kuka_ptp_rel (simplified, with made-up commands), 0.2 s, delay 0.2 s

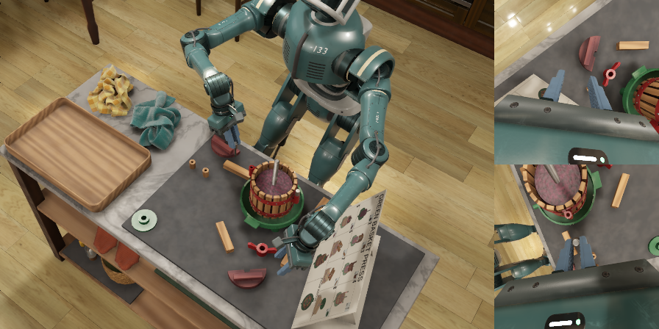R joints 87 10 -69 77 -88 92 -25, 489 59 244, -2 34 -94, 100 5 0, 13. L joints 87 39 -72 32 -88 81 -47, 657 421 181, 30 -25 -92, -62 -78 1, 43. Torso joints 373. Base. Camera 1269 833 1594, -44 -41 -80, -71 70 4

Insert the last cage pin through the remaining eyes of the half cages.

R: PTP_REL {A1 0.32, A2 -3.12, A3 -0.60, A4 -2.82, A5 0.08, A6 0.01, A7 -1.88}
R: GRIP(0.0)
L: PTP_REL {A1 -0.22, A2 -0.54, A3 0.02, A4 -1.07, A5 0.06, A6 -0.30, A7 -0.63}
